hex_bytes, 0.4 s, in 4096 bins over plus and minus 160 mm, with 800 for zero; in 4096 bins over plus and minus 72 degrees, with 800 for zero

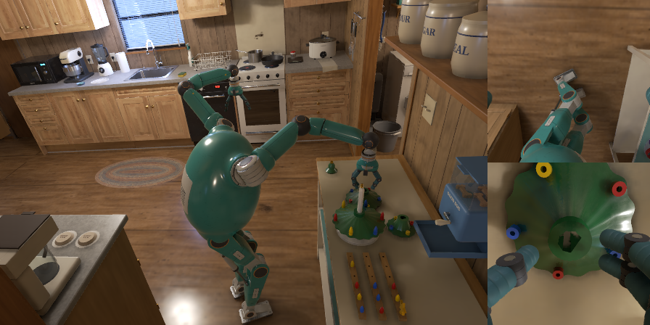R 456 905 1157, 0 100 0, -93 0 37, 50, tips 0 -34 146, 12 33 147, -12 33 147. L -124 730 1826, 0 100 0, 99 0 -14, 126, tips 0 75 145, 12 -74 147, -12 -74 147. Base. Camera 1000, -6 53 85, 99 12 0

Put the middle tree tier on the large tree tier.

8067FA909800800800B868008458018007B18018007BE801800800800800800800000800800800800800800800800800800800800
